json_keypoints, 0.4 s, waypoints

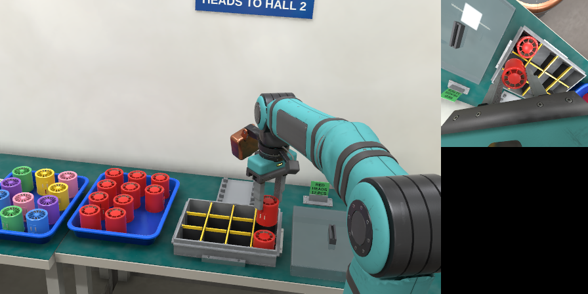R 518 0 122, 1 0 -100, -44 90 0, 49. Camera -534 341 806, 87 -18 -45, -18 -98 4
{"arm": {"points": [517.6, -0.6, 242.0, 533.8, -31.3, 122.1, 503.1, 30.4, 122.0]}}

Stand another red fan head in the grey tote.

{"arm": {"points": [517.8, -0.8, 202.0, 532.6, -29.1, 82.0, 504.2, 28.2, 82.0]}}
